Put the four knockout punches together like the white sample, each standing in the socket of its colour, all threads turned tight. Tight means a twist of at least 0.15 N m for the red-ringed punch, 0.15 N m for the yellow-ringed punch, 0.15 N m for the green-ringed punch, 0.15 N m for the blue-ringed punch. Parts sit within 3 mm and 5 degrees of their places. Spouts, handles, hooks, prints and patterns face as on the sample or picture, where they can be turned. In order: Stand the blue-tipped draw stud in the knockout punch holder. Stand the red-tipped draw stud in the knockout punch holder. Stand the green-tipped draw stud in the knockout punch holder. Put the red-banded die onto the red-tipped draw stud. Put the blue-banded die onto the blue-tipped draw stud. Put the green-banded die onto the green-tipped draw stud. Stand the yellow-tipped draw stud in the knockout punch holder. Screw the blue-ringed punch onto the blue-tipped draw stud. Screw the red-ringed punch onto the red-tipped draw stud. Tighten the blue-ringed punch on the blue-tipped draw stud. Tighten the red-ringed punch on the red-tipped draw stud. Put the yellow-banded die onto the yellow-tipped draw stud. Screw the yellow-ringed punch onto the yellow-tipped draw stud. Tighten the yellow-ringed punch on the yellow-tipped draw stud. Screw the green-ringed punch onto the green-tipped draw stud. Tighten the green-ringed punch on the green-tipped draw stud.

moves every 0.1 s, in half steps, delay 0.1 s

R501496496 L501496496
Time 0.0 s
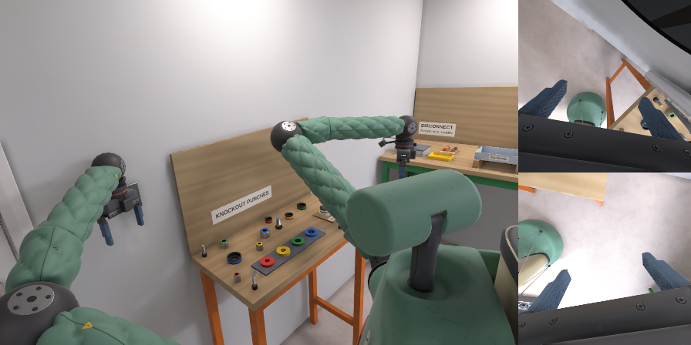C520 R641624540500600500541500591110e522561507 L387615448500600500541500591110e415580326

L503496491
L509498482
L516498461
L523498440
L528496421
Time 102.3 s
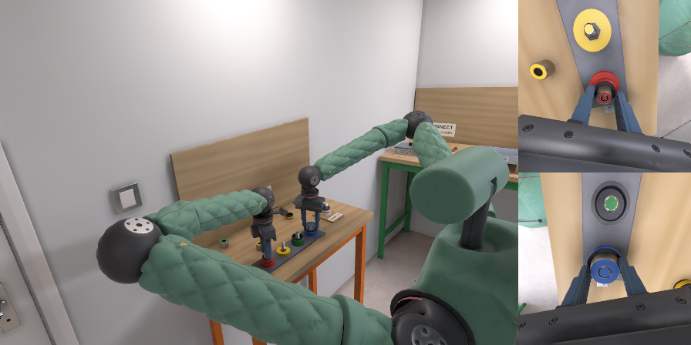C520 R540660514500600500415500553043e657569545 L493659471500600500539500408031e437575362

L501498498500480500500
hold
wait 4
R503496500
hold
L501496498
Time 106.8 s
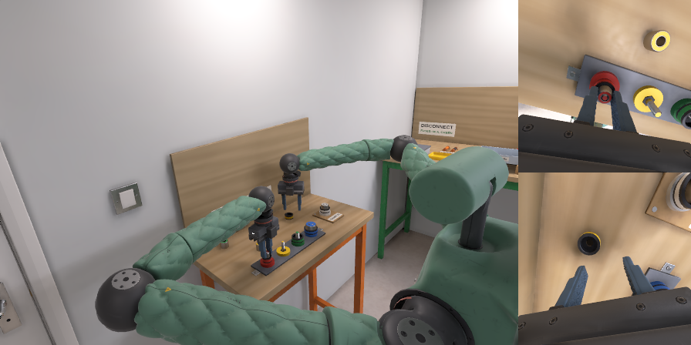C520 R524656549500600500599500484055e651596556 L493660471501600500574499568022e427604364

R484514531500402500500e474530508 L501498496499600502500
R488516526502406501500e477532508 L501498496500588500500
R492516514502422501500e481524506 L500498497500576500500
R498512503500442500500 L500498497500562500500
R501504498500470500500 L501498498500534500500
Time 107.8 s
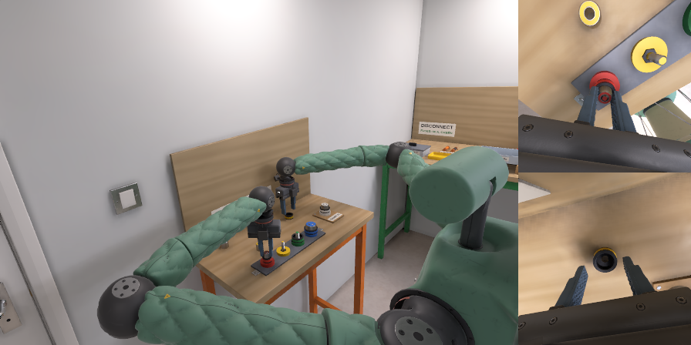C520 R521663556500600500573500568055e648604558 L493660471500600500599500490021e426609365

R501532498 L501498498500486500514
R500526497 L501498498
R500514497
hold
R501498498
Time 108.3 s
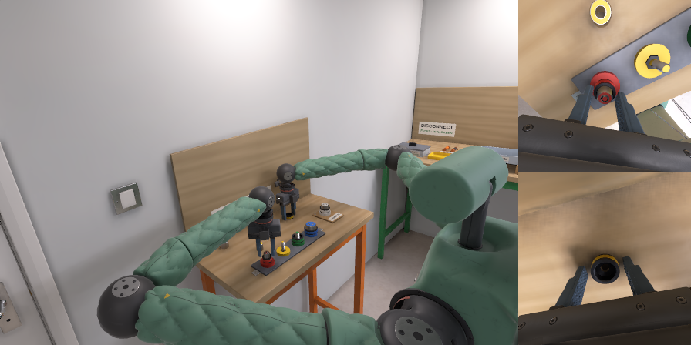C520 R521670556500600500573500568055e647607559 L493660471500600500600500499035e426609365

R501496498500500500460
R501496498500500500460
R500498497500500500460
R500498497500500500490
R500498497500500500490
R501498498500500500490
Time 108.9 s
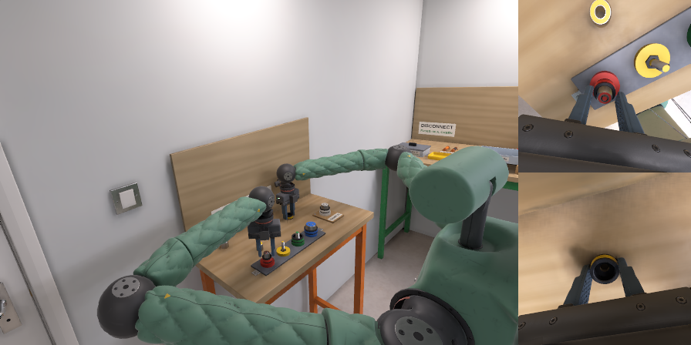C520 R521669556500600500573500568039e648608559 L493660471500600500600500499035e426609365

L501496498
L500486497e502494504
L498472496
L489454484
R501496496 L475442466
R499488492 L455452443
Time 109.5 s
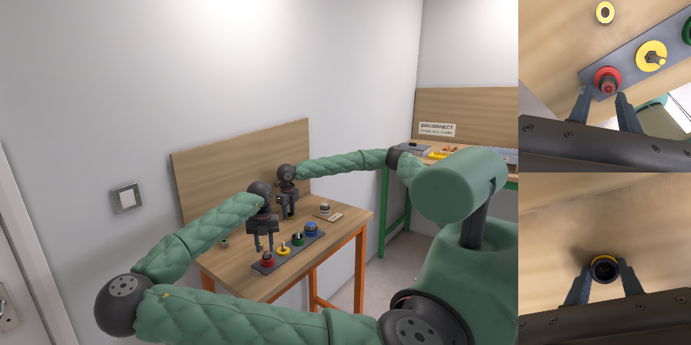C520 R521669556500600500573500568039e648608559 L491653469500600500600500499035e427606362

R497478480 L439468424e493504407
R494470455e478484496 L431478415
R489466429 L429484414
R484464408 L433490417
R483466400500500500500 L437494425e505522411
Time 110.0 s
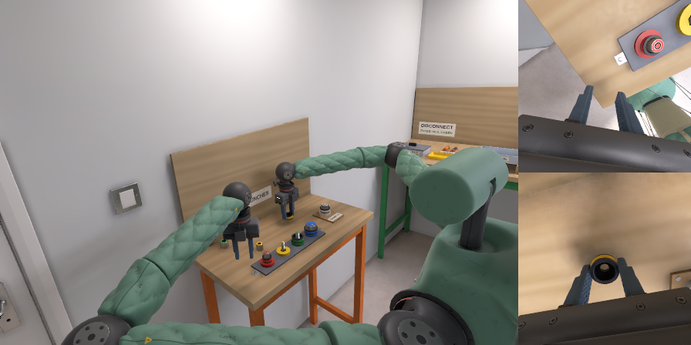C520 R519664545500600500573500568039e646604558 L474646449500600500600500499035e426607336

R482466394 L454502445
R485468394 L477506468
R485472396e446478489 L492504487
R485472396e445472486
R485470394
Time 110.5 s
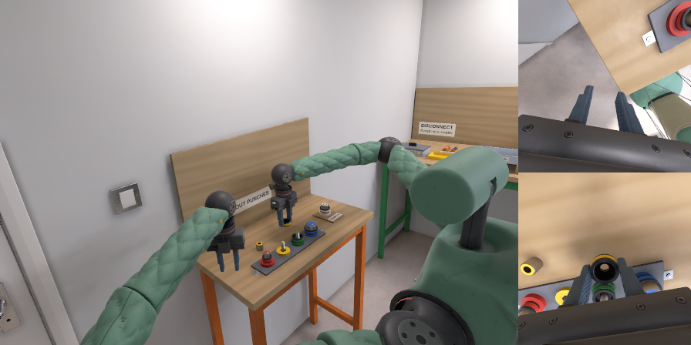C520 R514656516500600500573499568039e635597556 L465647438500600500600500499035e427611319

R483472392
R484476395
R487482405e439480481
R491496433
R498508466
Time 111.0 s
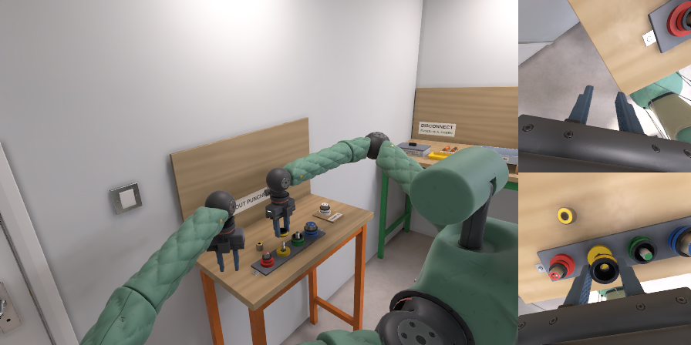C520 R509650488500600501573499568039e619589551 L465647438500600500600500499035e427611319

R502510487
hold
hold
R503496500
hold
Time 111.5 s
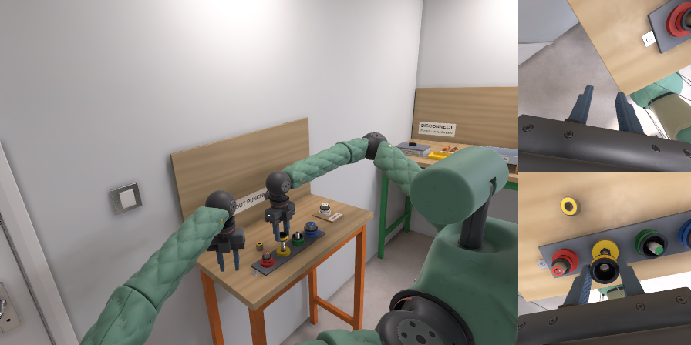C520 R509652485500600500573500568039e617589550 L465647438500600500600500499035e427611320

hold
R504498501 L503498502
L505498504
R503498502
hold
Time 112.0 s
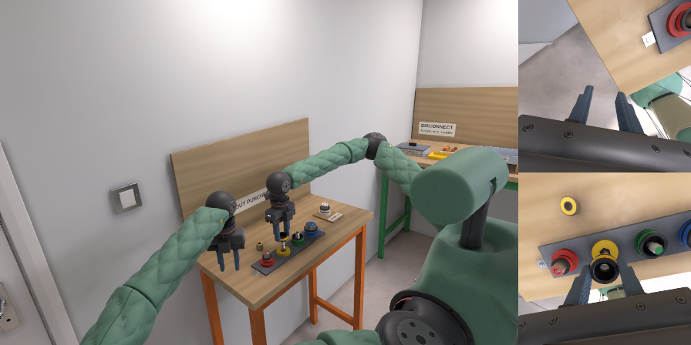C520 R509652485500600500573500568039e617589550 L465647438500600500600500499035e427611320

hold
hold
R504502498
R504510498
R503520500
R502526501 L503496500
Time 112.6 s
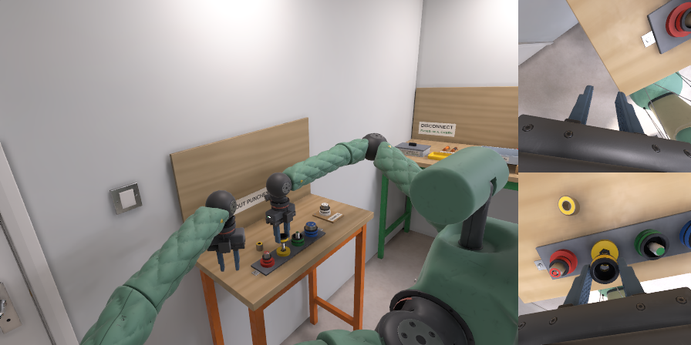C520 R509654485500600500573500568039e617590551 L465647438500600500600500499035e427611320

R503532500
R504536501
R504530501e490520503
R503518500e490510500
R502508497
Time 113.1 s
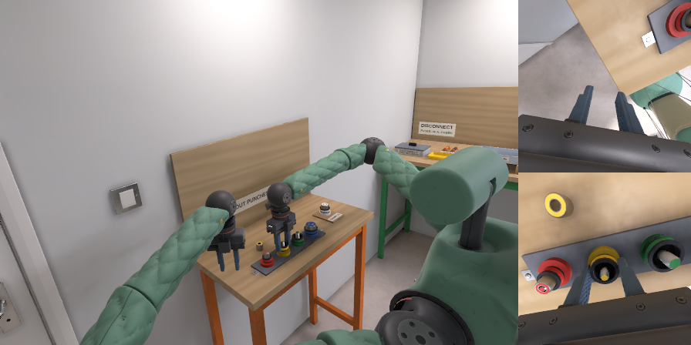C520 R509664486500600500573500568039e616595552 L465647438500600500600500499035e427611320

hold
hold
hold
R503496500500500500513
hold
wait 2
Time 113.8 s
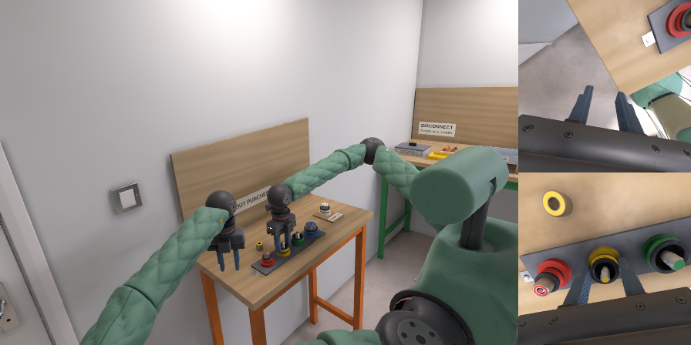C520 R509664485500600500573500568051e615595552 L465647438500600500600500499035e427611320

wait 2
R502492501
R502482501500496500500
R499464502500492500500
R492444504500490500500
R471446516502490501492
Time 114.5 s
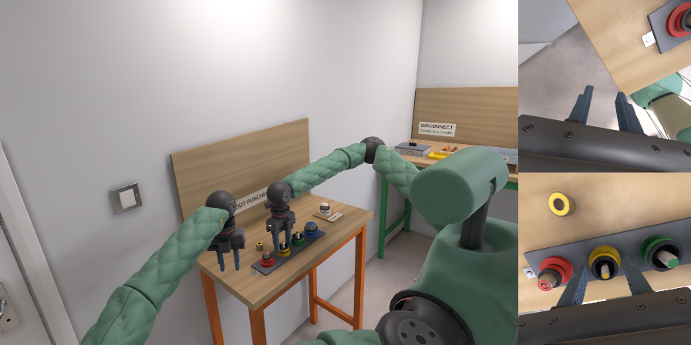C520 R509661486501600500571500570052e616593551 L465647438500600500600500499035e427611320

R441472528500490500500e458502489
R421498538500488500500e442514487
R417516540500488500500e437526487
R436522532502490501500e447528490
R466520519500492503500e466524495
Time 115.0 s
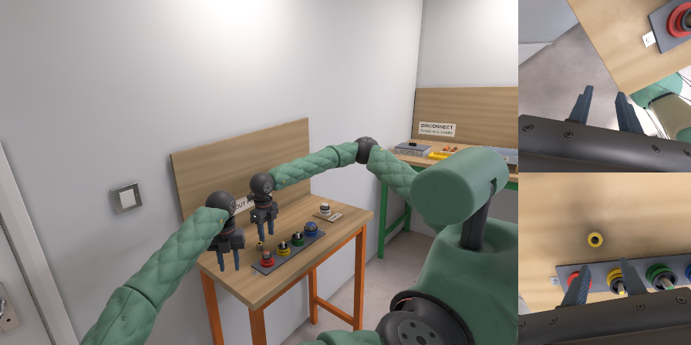C520 R492656494501600500563500577044e605593548 L465647438500600500600500499035e427611320

R486514509
R496504505
hold
hold
hold
